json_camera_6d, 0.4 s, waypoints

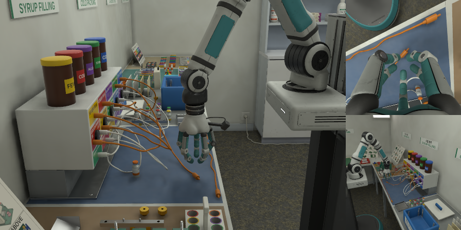R 75 135 1126, 4 95 30, -98 9 -17, 33, tips 0 -25 147, 23 -7 146, 15 20 146, -15 20 146, -23 -7 147. Base. Camera 1375, -2 -94 -33
{"arm": {"position": [0.075, 0.135, 1.126], "rotation": [0.193, 0.283, -0.939, -0.980, 0.094, -0.173], "gripper": 0.033, "thumb": [0.000, -0.025, 0.147], "index": [0.023, -0.007, 0.146], "middle": [0.015, 0.020, 0.146], "ring": [-0.015, 0.020, 0.146], "little": [-0.023, -0.007, 0.147]}, "base": [0.000, 0.000, 0.000]}

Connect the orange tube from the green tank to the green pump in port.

{"arm": {"position": [0.074, 0.195, 1.146], "rotation": [0.133, 0.292, -0.947, -0.991, 0.068, -0.119], "gripper": 0.033, "thumb": [0.000, -0.024, 0.146], "index": [0.023, -0.007, 0.146], "middle": [0.015, 0.020, 0.147], "ring": [-0.014, 0.020, 0.146], "little": [-0.024, -0.007, 0.147]}, "base": [0.000, 0.000, 0.000]}
